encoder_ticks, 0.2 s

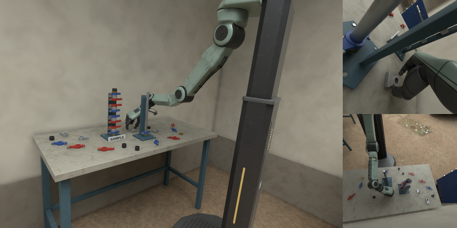R joints 15 33 48 41 -66 -109, 744 -48 774, 36 -10 -93, 26 97 0, 27, tips 20 24 149, 20 88 150, 8 52 89, -14 48 80. Torso joints 684. Base. Camera -264 945 1205, 54 -81 -21, -82 -57 9
2217,2427,2598,2516,1295,807,27,20,24,149,20,88,150,8,52,89,-14,48,80,684,0,0,2048

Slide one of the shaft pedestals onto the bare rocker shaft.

2217,2433,2566,2525,1310,783,27,20,24,149,20,88,150,8,52,89,-14,48,80,684,0,0,2048
